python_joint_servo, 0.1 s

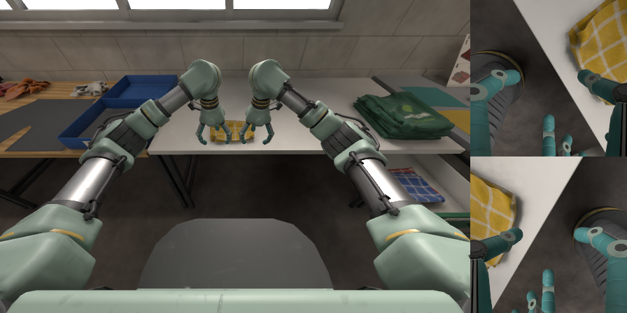R joints 76 15 -59 80 122 -140 -70, 578 -78 919, 6 4 -100, -100 0 -6, 76, tips 0 -46 147, 40 23 147, -40 23 147. L joints 77 16 -61 80 122 -137 -71, 578 74 919, 7 -4 -100, 100 0 7, 84, tips 0 51 147, 43 -25 146, -43 -25 146. Torso joints 309. Base. Head 0 49. Camera 105 -1 1341, 66 0 -75, 0 -100 0
right.servo_j([1.320, 0.265, -1.035, 1.396, 2.133, -2.452, -1.218])
right.gripper.move(0.076)
right.move_thumb(0.000, -0.046, 0.147)
right.move_index(0.040, 0.023, 0.147)
right.move_middle(-0.040, 0.023, 0.147)
left.servo_j([1.339, 0.276, -1.073, 1.400, 2.121, -2.394, -1.247])
left.gripper.move(0.084)
left.move_thumb(0.000, 0.051, 0.147)
left.move_index(0.043, -0.025, 0.146)
left.move_middle(-0.043, -0.025, 0.146)
torso.move(0.309)
base.move(0.000, 0.000, 0.000)
head.move(0.000, 0.849)

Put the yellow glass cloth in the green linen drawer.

right.servo_j([1.322, 0.196, -0.987, 1.210, 2.067, -2.462, -1.342])
right.gripper.move(0.078)
right.move_thumb(0.000, -0.047, 0.147)
right.move_index(0.041, 0.023, 0.147)
right.move_middle(-0.041, 0.023, 0.147)
left.servo_j([1.345, 0.207, -1.039, 1.215, 2.068, -2.403, -1.357])
left.gripper.move(0.093)
left.move_thumb(0.000, 0.055, 0.147)
left.move_index(0.047, -0.028, 0.146)
left.move_middle(-0.047, -0.027, 0.146)
